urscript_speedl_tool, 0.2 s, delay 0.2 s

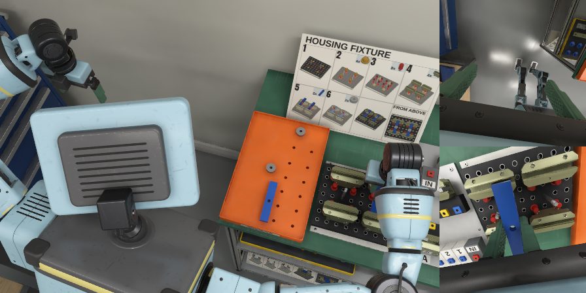R 342 1147 429, 0 100 0, -95 0 31, 24. L -438 933 644, 0 100 0, 94 0 -35, 110. Base. Camera 1294, -7 89 45, 100 8 0

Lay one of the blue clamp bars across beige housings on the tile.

speedl(in_tool([0.003, -0.028, 0.072, 0.00, 0.00, 0.00]), a=5) # right
rq_move(255) # right
speedl(in_tool([0.000, 0.000, 0.000, 0.00, 0.00, 0.00]), a=5) # left
rq_move(0) # left
set_base([0.000, 0.000, 0.00])
